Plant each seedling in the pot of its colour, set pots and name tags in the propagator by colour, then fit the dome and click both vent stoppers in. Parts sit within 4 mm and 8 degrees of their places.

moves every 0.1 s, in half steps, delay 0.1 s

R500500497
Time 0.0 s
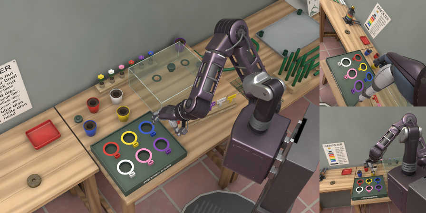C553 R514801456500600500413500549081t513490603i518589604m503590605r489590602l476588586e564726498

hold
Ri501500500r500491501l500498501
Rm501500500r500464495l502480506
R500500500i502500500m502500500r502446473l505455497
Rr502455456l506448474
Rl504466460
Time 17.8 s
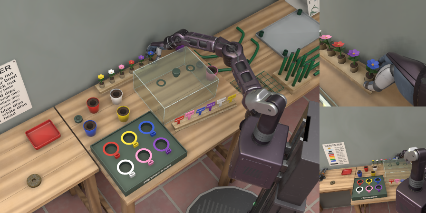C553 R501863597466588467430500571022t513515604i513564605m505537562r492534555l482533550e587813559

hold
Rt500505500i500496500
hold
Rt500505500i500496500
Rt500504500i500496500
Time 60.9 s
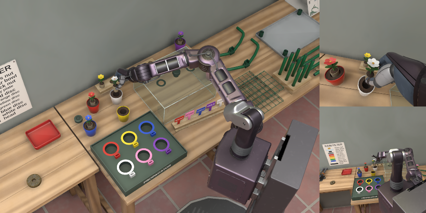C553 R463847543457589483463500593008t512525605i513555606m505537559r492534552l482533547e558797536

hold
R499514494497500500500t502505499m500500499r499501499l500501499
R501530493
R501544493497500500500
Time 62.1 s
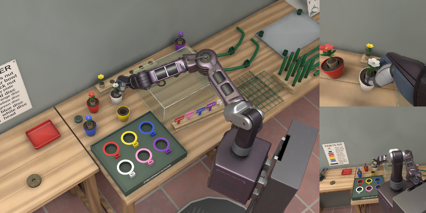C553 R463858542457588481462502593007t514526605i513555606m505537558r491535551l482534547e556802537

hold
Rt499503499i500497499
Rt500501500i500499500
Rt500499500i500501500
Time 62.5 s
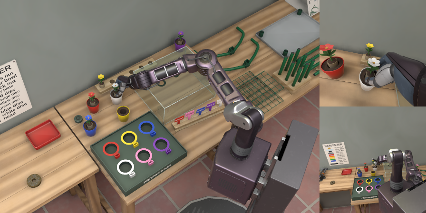C553 R463858542457588481462502593008t513525605i513555605m505537558r491535551l482534547e556802537

Rt500497500i500503500
Rt500495500i500505500
Rt500491500i500507500m500500502r500500502l500500501
Rt500491499i500505500r500499502
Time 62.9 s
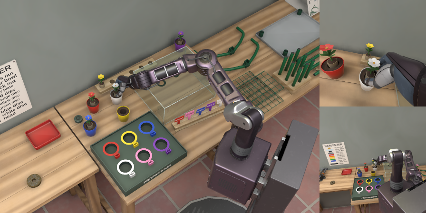C553 R463858542457588481462502593014t514522605i513560605m505537558r491534552l482534547e556802537

Rt499492499m500500503r500499503
Rt499494499r500500502l500500501
Rt498495500i499502500m500500502r500500502
R502496497i499503500
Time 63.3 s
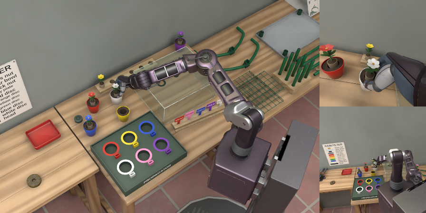C553 R463858542457588481462502593020t514516604i513561605m505537561r491534555l481534548e556802537

R510482500t499501501i500498500l501499502e509484502
R519462505t499504500i500496499m500500499r500500499l501499500
R522434507t500505500m500500498r500500498
R520416510t500504500i500497500m500500497l500500498
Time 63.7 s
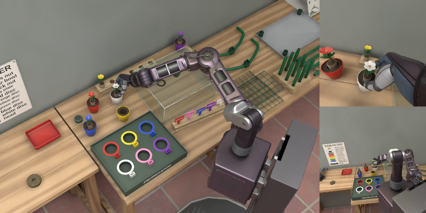C553 R466852543457588481462502593017t513518604i513559605m505536561r491534555l482533549e560798537

R505410514499500502500t500500501i500502501m500500501r500500501l500500501
R486420525499500504500t500499500
R462456539498500509500
R447496555499500512500
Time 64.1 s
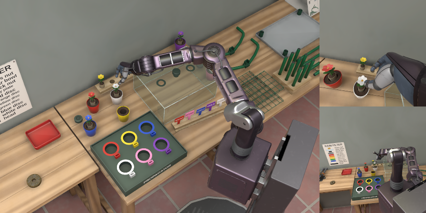C553 R464838548454587480462501593018t513518604i513561606m505536562r491534555l482533549e561794537

R438536564497500513500
R440556565497500513500
R454560550499502512500
R471550531499502507500
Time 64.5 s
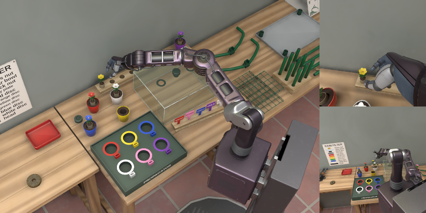C553 R453846559448583478462501593018t513518604i513561606m505536562r491534556l482533550e551803534

R487528513
R496510502
hold
hold
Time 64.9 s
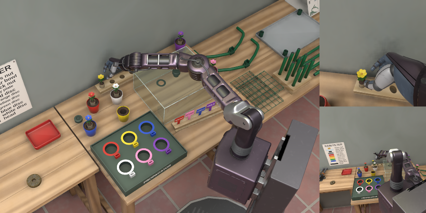C553 R451850561447582479463500593018t513518604i513561606m505536562r491534556l482533550e549806533

R498516496502500501500t500497500i500503500
R493532492
R486550489
R480556487502502501500
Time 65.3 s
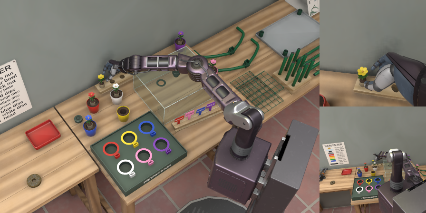C553 R450855561447582479463499593022t512515604i513564606m505536562r491534556l482533550e547809532

R477550487
R480538490
R488520493
hold
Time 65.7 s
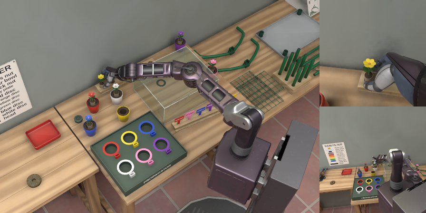C553 R446863559446582480463499593022t512515604i513564606m505536562r491534556l482533550e542814529

hold
hold
Rt500505500i500494500
hold
Rt500505500i500494500
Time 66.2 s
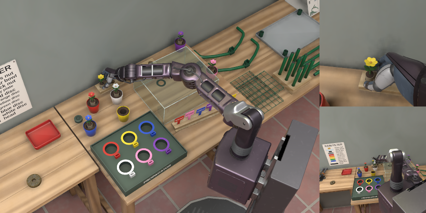C553 R446864559446582480463499593017t512518604i513560606m505536562r491534556l482533550e542814529

Rt500504500i500494499
Rt500503500i500494500
Rt500503500i500495500
Rt500501500i500498500
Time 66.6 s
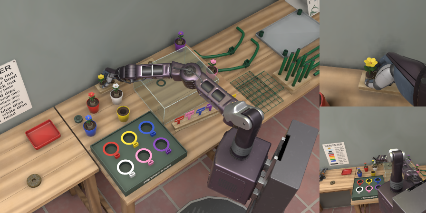C553 R446863559446582480463499593012t513521604i513555606m505536562r491534556l482533550e542814529

Rt500503500i500497499r500500499
R501488496t500503499m500500498r500500498l501500499
R501472496t500505499i500496499l501500498
R501452496m500500497r500500498
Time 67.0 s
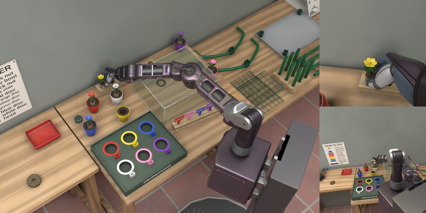C553 R445862559446582480463499593011t512522604i513554605m505537561r491534554l482533549e543813529

R502438497r500501498
R507418488l500500499e514452508
R515398474e529436512
R532390449e547422518
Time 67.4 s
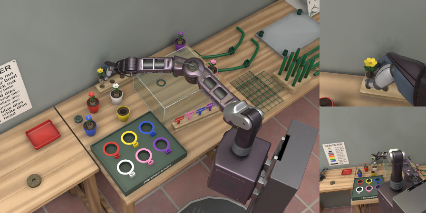C553 R447847557446582480463499593010t512522604i513554605m505537559r492534552l482533547e546804530

R551402421500498500500
R567426397
R578456383
R579484379
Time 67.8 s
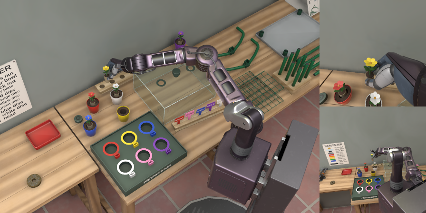C553 R458832540446582480463498593010t512522604i513553605m505537559r492534552l482533547e558792535

R577510377
R566536395
R549560424e507516508
R527574455e495526506
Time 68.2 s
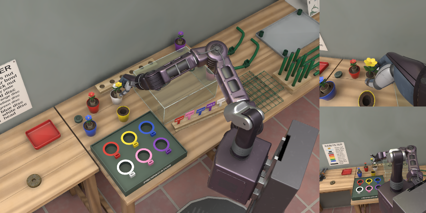C553 R471837521446581480463498593010t512523604i513553605m505537559r492534552l482533547e563792537

R512568479e494526505
R505550491
hold
R500506497
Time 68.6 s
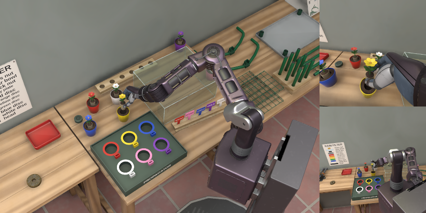C553 R472848519446582479463499593010t512523604i513553605m505537559r492534552l482533547e562796538

hold
hold
R500514497500500503500
R500530497
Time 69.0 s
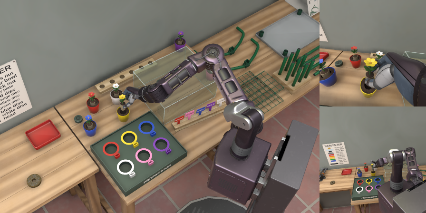C553 R472848518446581479463499593010t512523604i513553605m505537559r492534552l482533547e562796538

R500542497500500503500
R500542497
R501536498
R501528498
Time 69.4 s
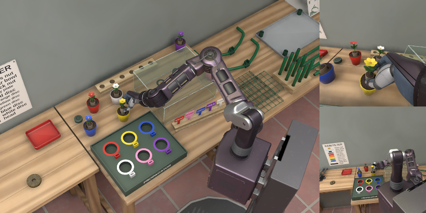C553 R472856518445581479463498593010t512523604i513553605m505537559r492534552l482533547e560801538

R501514498
hold
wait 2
Rt500502500i500498500
Rt500499500i500500501
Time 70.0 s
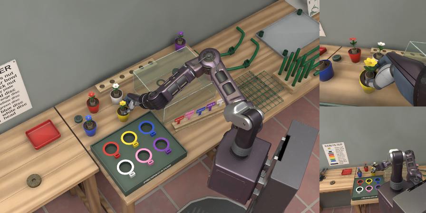C553 R472858518445581479463498593010t512523604i513553605m505537559r492534552l482533547e560802538

Rt500498500i500502500
Rt500496500i500504500
Rt500495500i500507499m500500501r500500501l500500501
Rm500500502r500500502
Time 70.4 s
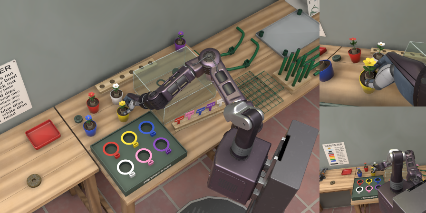C553 R472858518445581479463498593014t512520604i513556606m505536559r492534552l482533547e560802538

Rt501498500
Rm500500502r500500502l500500501
R507488501m500500502l500500501
R519470505l500500501
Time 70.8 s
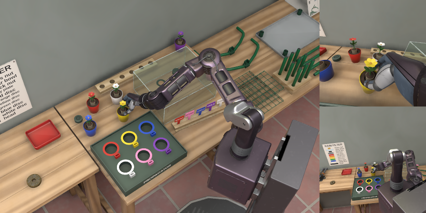C553 R472858518445581479463498593019t513517604i513561605m505536561r492534554l482533548e560802538

R529448508l500500501
R531434506e541462506
R522428504l501500501
R510432500
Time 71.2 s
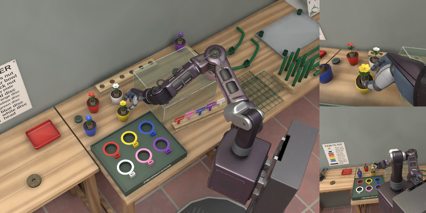C553 R477848520444581479463498593019t513517604i513561605m505536562r492534555l482533549e567796540

R501448498
hold
hold
hold
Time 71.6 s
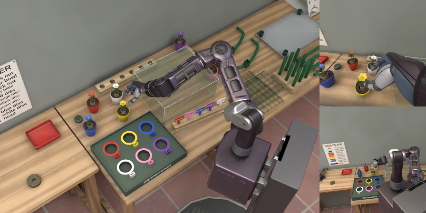C553 R478840520445581479463498593019t513517604i513561605m505536562r492534555l482533550e569793539

hold
R501498496
Ri500501501m500500501
Rt499494501i501508502m499501510
Rt499484501i502517501m498510527
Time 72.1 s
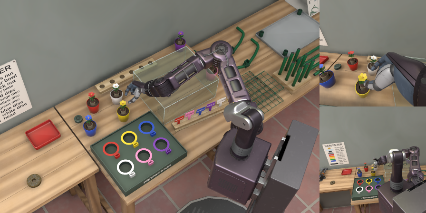C553 R478840520445581479463498593021t513516605i513564606m505536564r492534555l482533550e569793539

Rt500476499i504521499m498533539
Rt500478498i505519497m500550532
Ri505512498m501541517
Ri504506499m502524503
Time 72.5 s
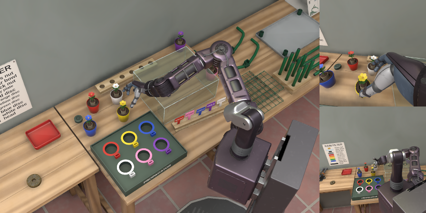C553 R478840520445581479463498593079t512491604i518587605m504580606r492534555l482533550e569793539

Rm501510500
hold
hold
R486486502500506500500t500509501i500494501m500493500
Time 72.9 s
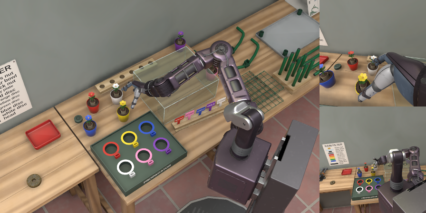C553 R478840520445581479463498593081t512490603i520589604m505589606r492534555l482533550e569793539

R467476507500516500500i500488501m500488500
R427486512500534500500i500494501
R394510519500550497500t500505500i500496500m500496500e376496442
R372534525498558496500i500501500e348500413
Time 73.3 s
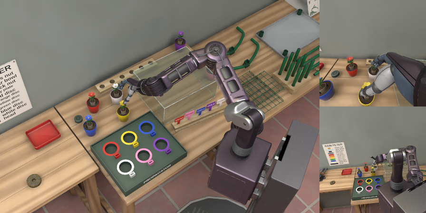C553 R466838523442581490481499598067t512499604i520580606m505578606r492534555l482533550e555791533

R374544526500558497500t500505501i500498500m500499500r500500499l500500499e351516398
R401544520500546500500t500502501i500501500r500499500l500499500
R439538511500532500500t500504500i500499500m500498499r500500499l500500499
R472524506t500499500i500501500m500500499r500500501l500500501
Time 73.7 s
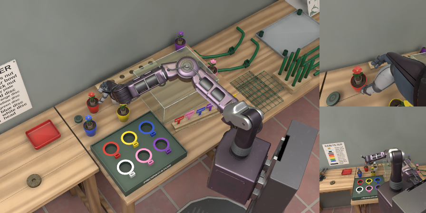C553 R446846528443582506511500599063t512503605i520580606m505577605r492534555l482533550e533796517

Rt500502500i500499500m500499500r500500499l500500499
R498500499t500498499i500498499m501500500r500500501l500500501
Rt500502500i500499500m500498500r500499500l501500500
Rt500502500r500500499l500500499
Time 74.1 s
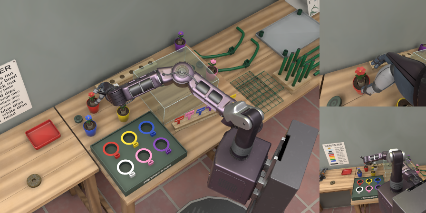C553 R445848528443582508514500599061t512503605i520578605m505577605r492534555l482533550e531797515

R500508497t500498500i500499500m500501500r500500501l500500501
R495526496r500500501l500500501
R487544497i500499500r500500501l500500501
R477556500502502501500
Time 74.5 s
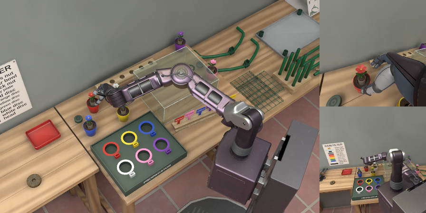C553 R444852528443582508514500599062t512502605i520577605m505577605r492534556l482533550e529800514

R474556500
R474548500
R480530500
hold
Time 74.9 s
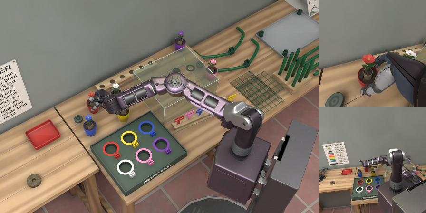C553 R439862529443582509515500599063t512502605i520577606m505577605r492534556l482533550e525808510

hold
R501498498
hold
Rt500504500i500496500m500495500
hold
Rt500504500m500495500
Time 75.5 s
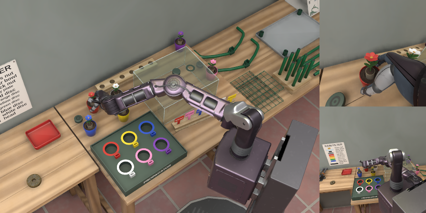C553 R438862529443582509515500599060t512503605i520575606m505575605r492534556l482533550e525809509

Rt500504500i500496500m500495500
Rt500504500i500496500m500495500
Rt500504500i500496500m500495500
Rt500499500i500496500m500500501
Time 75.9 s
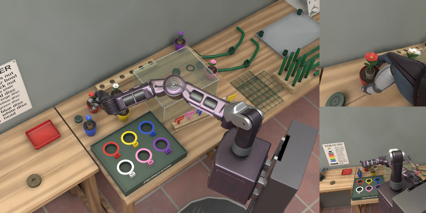C553 R438862529443582509515500599051t512507605i520571606m505570605r492534556l482533550e525809509

Rt500503500i500499500m500499500
Rt501509500i500498500m500497500r500500498l501500498
Rm500496499
R501494498i499497500m500496499r500500497
R502476497m500495499l501500498
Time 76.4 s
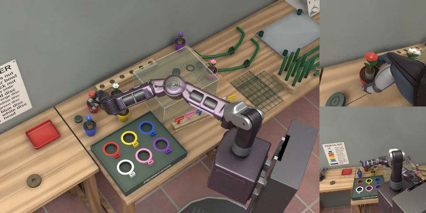C553 R438862529443582509515500599050t513508605i520571606m505569605r492534554l483533548e525809509

R502452494500498500500r500500498
R505416486t500507499r500500498l500500498
R511390473500494500500
R520378447500490500500r500500498l500500498e526412505
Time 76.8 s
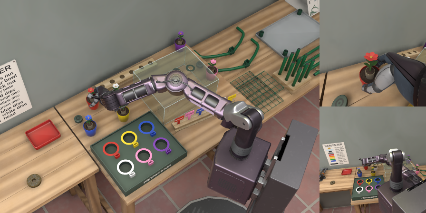C553 R439849527443582508513500599050t513508604i520571606m505569605r492534551l482533546e527800511

R533388422500484500500e532396497
R544414395500478500500e534392486
R553446376500474500500r500501499l500501499e531412486
R557480364500472500500
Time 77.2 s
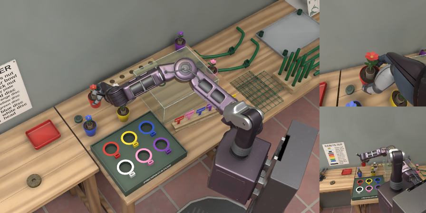C553 R447831509442581500500499600050t513508604i520571606m505569605r492534550l482533545e533781510

R559502361500472500500
R556524362500472500500e502464468
R553540369500472500500r499501499l500501499e490470457
R544564395498478499500e478494460
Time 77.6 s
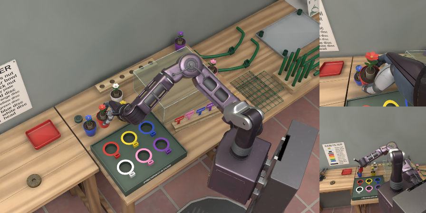C553 R457834484442581490482499598050t513508604i520571606m505569605r492535549l482534544e534774504

R530580425498484499500
R515576461
R507562485
R502534497
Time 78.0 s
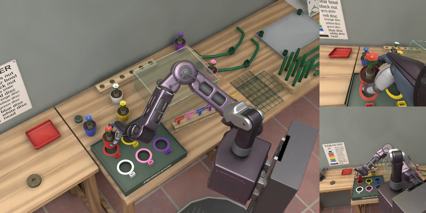C553 R461848474443581486475499597050t513508604i520571606m505569605r491535548l482535544e529779501

R502514497
hold
hold
hold
R501512498
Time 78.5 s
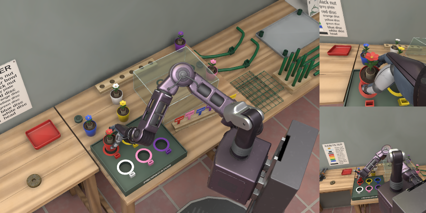C553 R461850474443581486475500597050t513508604i520571606m505569605r491535548l482535544e528780501

R500526497503500500500
R500536497
R500536497502500501500
R501530498
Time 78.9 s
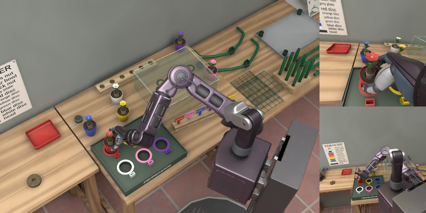C553 R461855474444581487475499597050t513508604i520571606m505569605r491535548l482535544e526784500

R501522498
R501510498
hold
R501500498
